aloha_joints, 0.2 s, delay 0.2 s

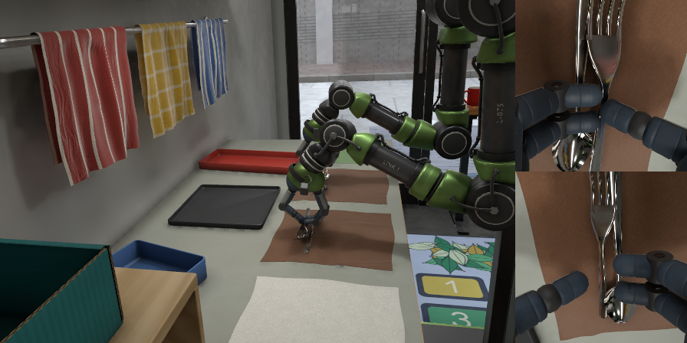R joints -7 -8 130 -5 -82 -173, 443 -184 56, -1 0 -100, -100 2 1, 18, tips 0 -18 130, 12 17 131, -12 17 130. L joints -15 -11 126 -14 -74 -167, 444 158 28, 5 7 -100, 100 0 5, 0, tips 0 8 128, 12 -8 130, -12 -8 130. Torso joints 549. Base. Camera 300 1139 515, 23 -91 -33, -97 -23 -6
[-0.267, -0.192, 2.203, -0.236, -1.295, -2.922, 0.00, 0.000, 0.008, 0.128, 0.012, -0.008, 0.130, -0.012, -0.008, 0.130, -0.126, -0.147, 2.264, -0.093, -1.430, -3.012, 0.14, 0.000, -0.018, 0.130, 0.012, 0.017, 0.131, -0.012, 0.017, 0.130, 0.549, 0.000, 0.000, 0.000]

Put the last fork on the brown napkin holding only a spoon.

[-0.266, -0.211, 2.180, -0.240, -1.256, -2.914, 0.00, 0.000, 0.007, 0.127, 0.012, -0.007, 0.129, -0.012, -0.006, 0.130, -0.127, -0.147, 2.264, -0.093, -1.430, -3.012, 0.14, 0.000, -0.018, 0.130, 0.012, 0.017, 0.131, -0.012, 0.016, 0.130, 0.549, 0.000, 0.000, 0.000]
